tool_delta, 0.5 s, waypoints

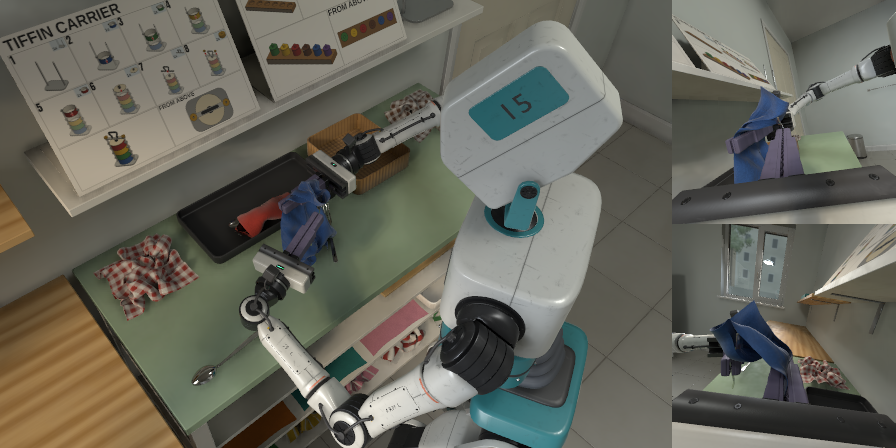R -111 973 944, -73 9 -67, -68 -2 74, 3. L -40 978 905, 48 -18 86, 87 6 -48, 2. Base. Camera 1942, 0 74 67, 100 0 0

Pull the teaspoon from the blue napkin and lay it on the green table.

R490493507500500500497 L500501500499500500498 B500500500
